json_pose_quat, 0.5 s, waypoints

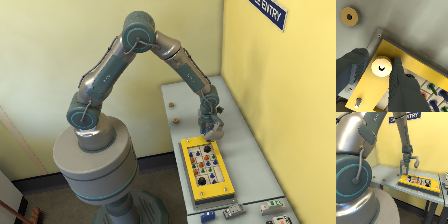R 488 -210 60, 0 0 -100, -8 -100 0, 38. Base. Camera 40 -889 973, 27 69 -67, 89 -45 -11
{"arm": {"position": [0.488, -0.210, 0.060], "rotation": [0.002, -0.999, 0.038, 0.001], "gripper": 0.038}, "base": [0.000, 0.000, 0.000]}

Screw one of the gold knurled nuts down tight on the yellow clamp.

{"arm": {"position": [0.503, -0.204, 0.060], "rotation": [-0.001, -0.881, -0.473, -0.002]}}
